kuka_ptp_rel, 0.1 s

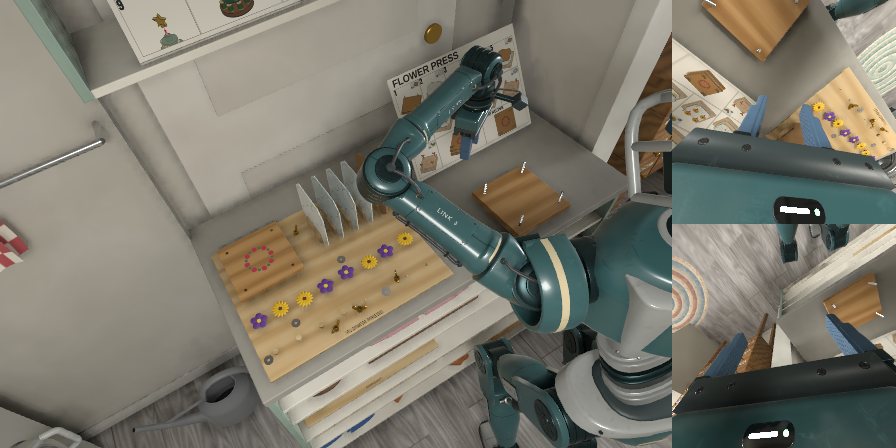R joints 155 51 -111 117 -41 102 -117, 286 -205 321, 0 0 -100, 0 100 0, 110. L joints 127 47 -104 103 -62 98 -73, 417 207 246, 0 -1 -100, -78 62 -1, 46. Torso joints 342. Base. Camera -301 538 980, 62 0 -79, -15 -98 -12

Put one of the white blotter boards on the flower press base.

L: PTP_REL {A1 0.51, A2 1.98, A3 -0.99, A4 -0.30, A5 -0.70, A6 0.74, A7 5.00}
L: GRIP(27.8)
